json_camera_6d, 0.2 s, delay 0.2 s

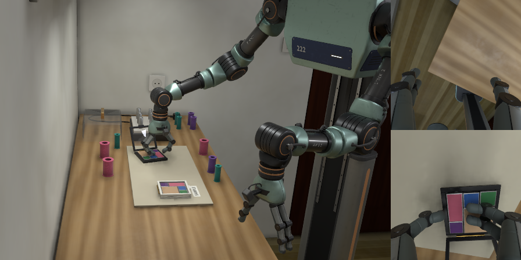R -150 95 1810, -7 94 32, -89 8 -45, 33, tips 0 -26 129, 12 25 131, -12 24 131. L 164 244 1087, -7 94 33, -59 -30 75, 126, tips 0 75 145, 12 -74 147, -12 -74 147. Base. Camera 717, 7 -94 -33
{"right": {"position": [-0.150, 0.095, 1.810], "rotation": [0.449, 0.321, -0.834, -0.891, 0.084, -0.447], "gripper": 0.033, "thumb": [0.000, -0.026, 0.129], "index": [0.012, 0.025, 0.131], "middle": [-0.012, 0.024, 0.131]}, "left": {"position": [0.164, 0.244, 1.087], "rotation": [-0.801, 0.141, -0.582, -0.595, -0.302, 0.745], "gripper": 0.126, "thumb": [0.000, 0.075, 0.145], "index": [0.012, -0.074, 0.147], "middle": [-0.012, -0.074, 0.147]}, "base": [0.000, 0.000, 0.000]}

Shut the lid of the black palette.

{"right": {"position": [-0.166, 0.041, 1.802], "rotation": [0.456, 0.320, -0.830, -0.887, 0.086, -0.454], "gripper": 0.033, "thumb": [0.000, -0.025, 0.129], "index": [0.012, 0.025, 0.131], "middle": [-0.012, 0.025, 0.131]}, "left": {"position": [0.164, 0.244, 1.087], "rotation": [-0.801, 0.142, -0.582, -0.595, -0.303, 0.745], "gripper": 0.126, "thumb": [0.000, 0.075, 0.145], "index": [0.012, -0.074, 0.147], "middle": [-0.012, -0.074, 0.147]}, "base": [0.000, 0.000, 0.000]}
